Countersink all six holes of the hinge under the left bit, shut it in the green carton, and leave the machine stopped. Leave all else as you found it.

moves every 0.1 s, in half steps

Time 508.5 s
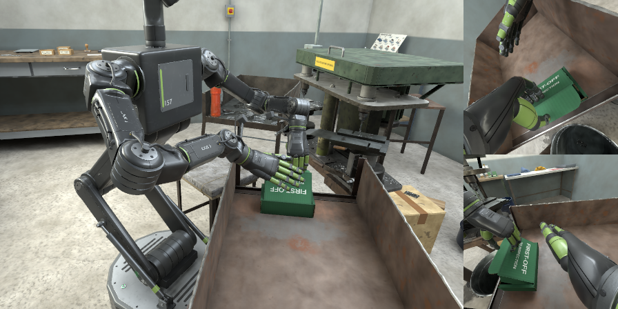C524 R536614469527574561591501460030t556603575i527644597m504654602r483645597l460623585e454570388 L557624499502598519512481598037t515479625i521427625m503427625r488426622l472424609e530585580

R517506505521516520500 Lm500501501
R518508503521520520500e518502513 Lm501501501
R518508503521520520500
R517508505523520520500t501500500
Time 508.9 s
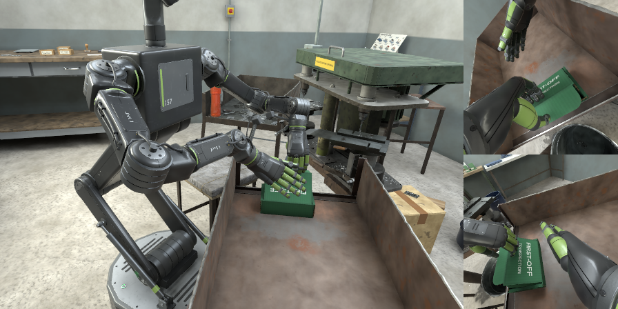C524 R540615470525568569583522449029t556604574i527644597m504654602r483645597l460623585e458571390 L557624499502598518512481598037t515479625i521427625m504427626r488426622l472424609e530584580

R518508503523520522500
R518508503523520522500
R517508505523520520500t499500500
R517508505521518520500e516504513
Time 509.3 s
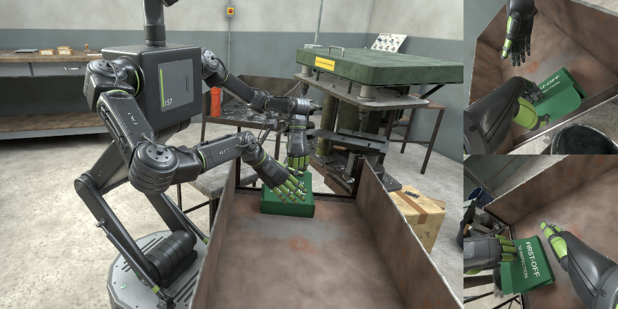C524 R544617471526559577570544443030t558603574i527644597m504654602r483645597l460623585e460573393 L557624499502598518512481598037t515479625i521427625m504427626r488426622l472424609e530585580

R515508505521518520500e516502513
R515508505523520522500 Lm500501499
R515508505523520522500t498501500
R515510505523520520500t500500501
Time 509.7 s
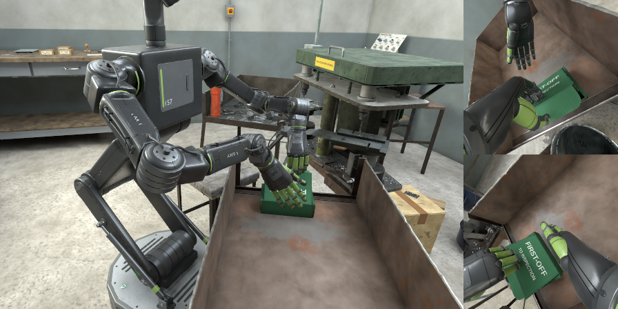C524 R548619473528550582553564443029t555604574i527644597m504654602r483645597l460623585e464574396 L557624499502598519512481598037t515479625i521427625m504428625r488426622l472424609e530585580

R513512506523520520500t501500500
R511516508521518520500t501500500
R512530514516514515500 Lm499500500
R512546522508508510500t501500500e515522531
